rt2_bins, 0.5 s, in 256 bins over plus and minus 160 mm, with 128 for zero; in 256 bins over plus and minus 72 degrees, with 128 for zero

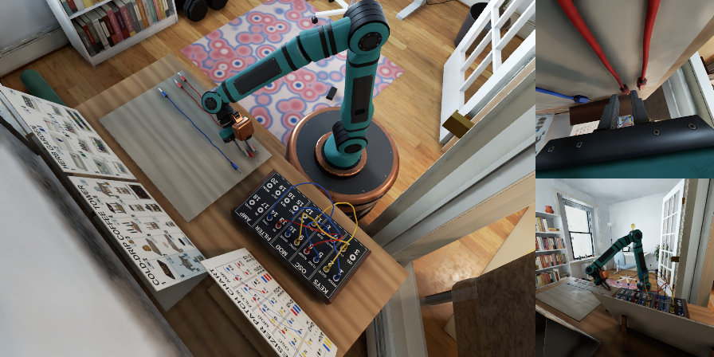R 492 -250 33, 14 80 -58, -98 17 1, 21. Base. Camera 1005 149 1113, -39 -23 -89, -60 79 6

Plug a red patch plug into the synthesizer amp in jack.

0 128 128 123 128 128 128 255 128 128 128
